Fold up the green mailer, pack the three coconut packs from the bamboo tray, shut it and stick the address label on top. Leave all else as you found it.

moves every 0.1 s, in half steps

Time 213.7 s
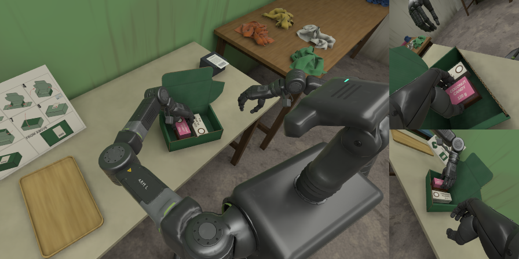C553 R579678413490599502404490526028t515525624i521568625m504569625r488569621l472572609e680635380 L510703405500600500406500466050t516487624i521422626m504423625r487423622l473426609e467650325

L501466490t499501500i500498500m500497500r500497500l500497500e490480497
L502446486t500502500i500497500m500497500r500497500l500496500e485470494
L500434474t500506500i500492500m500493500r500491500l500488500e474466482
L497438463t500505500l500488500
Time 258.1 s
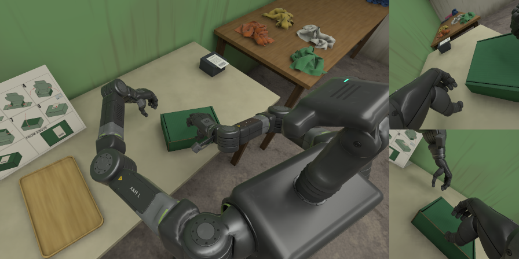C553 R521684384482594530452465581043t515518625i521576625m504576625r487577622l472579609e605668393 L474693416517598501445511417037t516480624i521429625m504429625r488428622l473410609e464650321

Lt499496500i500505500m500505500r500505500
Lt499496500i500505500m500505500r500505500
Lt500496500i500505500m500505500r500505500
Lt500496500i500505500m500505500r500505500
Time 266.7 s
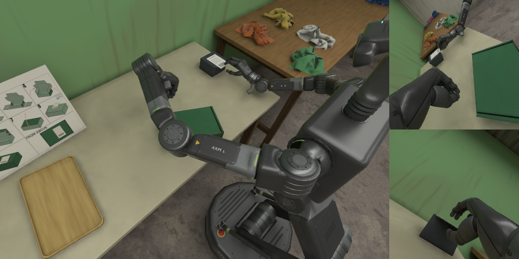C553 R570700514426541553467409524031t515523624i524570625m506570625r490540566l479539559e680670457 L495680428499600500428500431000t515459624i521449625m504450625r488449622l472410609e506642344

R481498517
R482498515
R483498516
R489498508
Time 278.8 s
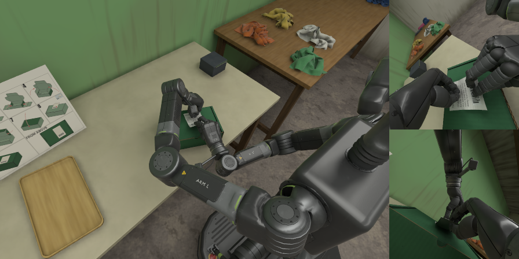C553 R527692400463547580480412543000t514539623i523550625m505552624r490543555l478542550e621696384 L522696415500600500422500438000t515459624i521449625m504450625r488449622l472410609e502653326

Rt500499500i500501500m500501500 L502512498
R502498502 L502512498
Rt500498500i499501500m500503501 L502510498
Rt500498500i500502500m500503501 Lt502482493i499511496m500504498
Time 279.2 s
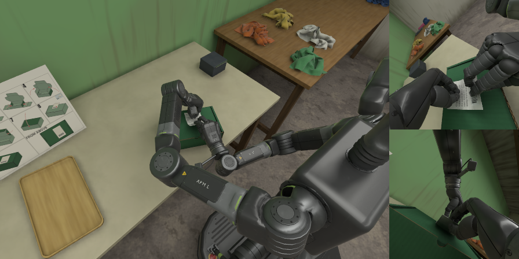C553 R527692400463547580480412543000t515538623i523552626m505553624r490543555l478542550e622696384 L522697415500600501422500438000t515459624i521449625m504450625r488449622l472410609e502653326

Rt500496500i500504500m500504500 Lt504468483i498518491m500508495l500501500
Rt500493500i500509500m500506500r500498504l500498504 Lt506461476i497523488m501510494l500502501
Rt500492501i500508500m500506500l500499503 Lt507464477
Rt500493501m501504501r500498507l501498505 Lt507467479l500502501
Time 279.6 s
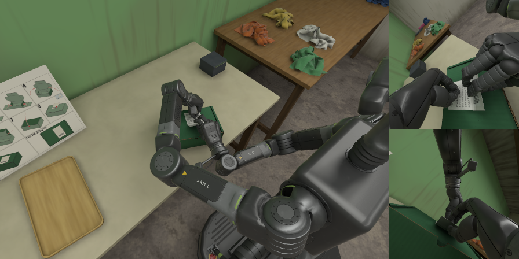C553 R527692400463547580480412543014t515531624i523560625m505559625r490542559l478541553e622696384 L522697416500600501422501438000t514453622i522450625m507451624r488449622l472412609e502654326

Rt500495501r500500504l501499502 L501510496l500501500
Rr500500504l500500502 L503514496
Rr500500502l500500502 L503516496l501499500
Rr500500502 L503518496l500497499
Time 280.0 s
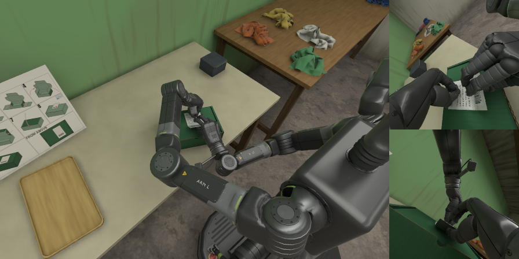C553 R527692400463547580480412543020t515526625i523562625m506561625r490541564l478540556e622696384 L522697416500600501422501438000t515453622i522450625m507451624r488450622l472415610e502654326

Rr500500502l500500502 Lt505470481i497520490m497509495
Rt500501500 Lt503477487i498515493m497506497
Rr500499501l500500502 L501518496t503486492i499510496m498504499
Rt499502500l501500501 L498518498t503494496i502505498m501501500
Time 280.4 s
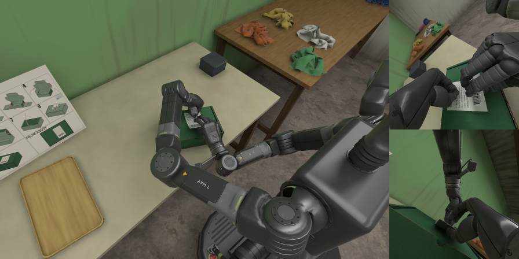C553 R527692400463547580480412543019t515527625i523562625m506561625r490541566l478540559e622696384 L523697415500600501422501438000t511454622i519451625m503451624r488450622l472412609e502654326

R500500502t499502500 Lt502502499i504500500m500498501
Rl501499501 L501520496t501505500i501497501m500497502
Rt499502500 Lt500503500m499496502
R499498506
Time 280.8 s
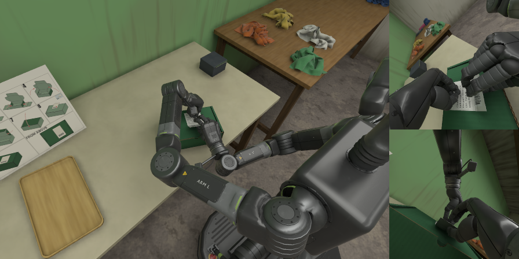C553 R527692400463547580480412543017t515529625i523562625m506561625r490540566l479539560e621696384 L523697416500600501422501438000t513458621i522452625m503452624r488450622l472412609e502654327

R496498514 Lt500501500
R498498514
Rt501498500 L499522494
hold
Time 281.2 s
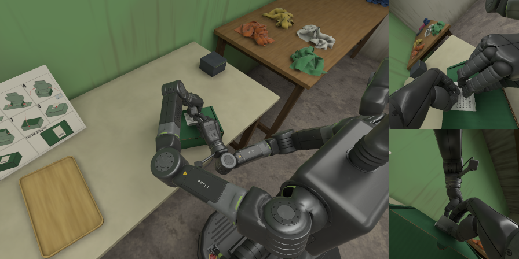C553 R526692402463547580480412543014t515532624i523562625m506561625r490540566l479539560e621695385 L523697416500600502422501438000t513458621i522452624m503452624r488450622l472412609e502654326

Rt500496500
R500500500
R501500494t500496501
R504500486 Lt500501500m500497502
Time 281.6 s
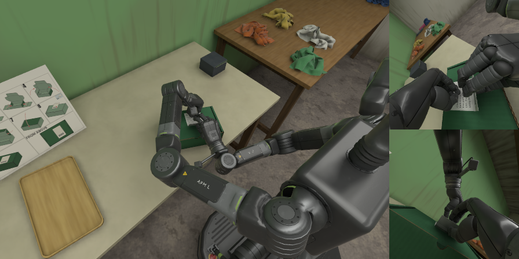C553 R526692401463547580480412543016t515530624i523562625m506561625r490540566l479539560e621695385 L523697416500600502422501438000t513459621i522452624m503452624r488450622l472412609e502654326

R507498483
R507498483
R505494479
R506492475t499504499 Li501496502
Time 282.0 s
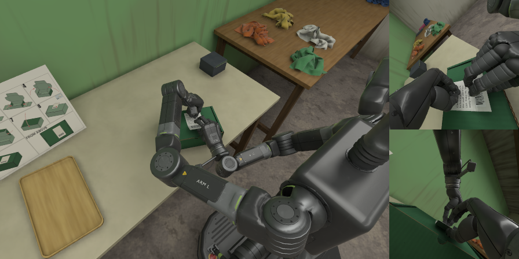C553 R527693399464547580480412543022t516524626i523562625m506561625r490540566l479539560e622696383 L523697416501600501422501438000t513459621i522453624m503452624r488450622l472412609e502654326

R508492471t499505499 L499520494
R508492471t499506498
R506492477t500506498
Rt500507498
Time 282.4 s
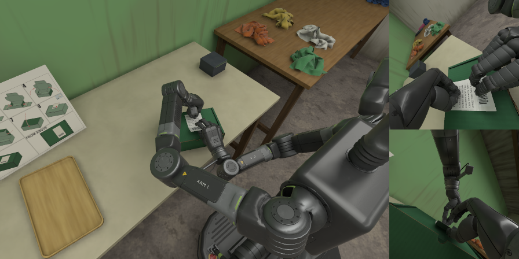C553 R528693395464547581480412542021t515526625i523562625m506561625r490540566l479539560e622697382 L523697415501600501422501438000t513460621i522454624m504452624r488450622l472412609e502654326

Rt500507498
Rt501507498
hold
R501494496490500499500
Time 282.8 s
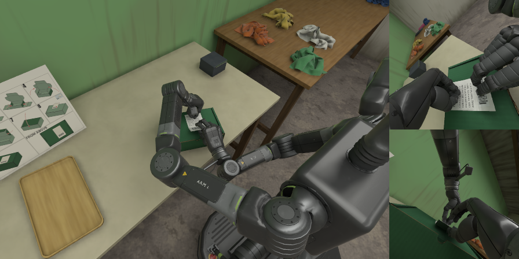C553 R529692395464547581480412542018t514528624i523562625m506561625r490540566l479539560e622697381 L523697415500600501422501438000t513460621i522454624m504452624r488450622l472412609e502654326

R500496502479500495500
R499496506473498492500t501505499e496498501 Li501494502
R499496508471498492500
R499496508471500492500t500499501
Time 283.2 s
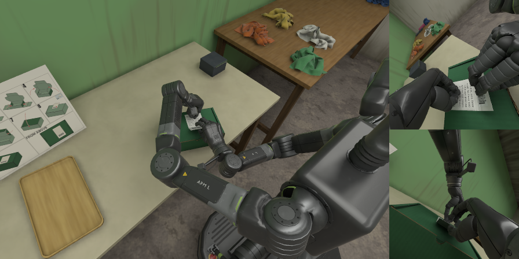C553 R529692395466562571476422557013t515534623i523562625m506561625r490540566l479539560e621697381 L523697415500600501422501438000t513460621i522453624m503452624r488450622l472412609e502654326

R499498506471500492500t500499501
R500498502473500492500t500499501
R502498500473500492500e486492502
R502498498473500492500e482484513
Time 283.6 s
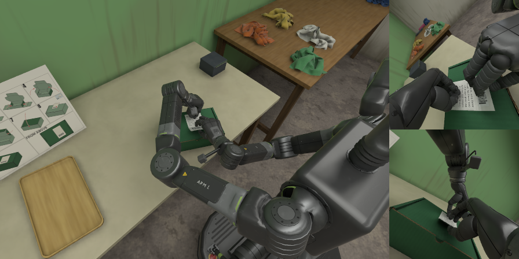C553 R529693395470577556471437572014t515532624i523562625m506561625r490540566l479539560e619697380 L523697415500600501422501438000t513460621i522453624m503452624r488450622l472412609e502654326

R503498494473500492500e479482517
R503500494483500493500
R500498498492500497500 Li502494502
hold
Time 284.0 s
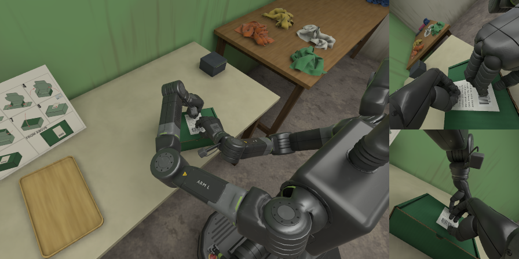C553 R529693393474585545469448580014t515532624i523562625m506561625r490540566l479539560e617694382 L523697415500600501422501438000t513460621i522453624m503452624r488450622l472412609e502654326

hold
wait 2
R501500504
R501502506
R499502504
